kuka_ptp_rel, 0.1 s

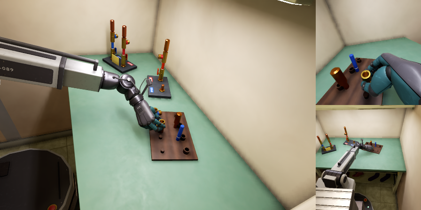R joints 9 75 107 -60 -51 145, 727 -242 57, 71 -21 -67, -29 -96 0, 20, tips 15 27 122, 23 61 122, 6 63 123, -8 30 74, -17 31 65. Torso joints 634. Base. Camera 422 -683 605, 40 66 -64, 90 -41 15

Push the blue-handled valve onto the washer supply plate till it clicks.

GRIP(5.2)
SET_ring({ring_x 0.1, ring_y -0.6, ring_z -1.8})
SET_little({little_x 0.0, little_y -0.5, little_z -1.5})
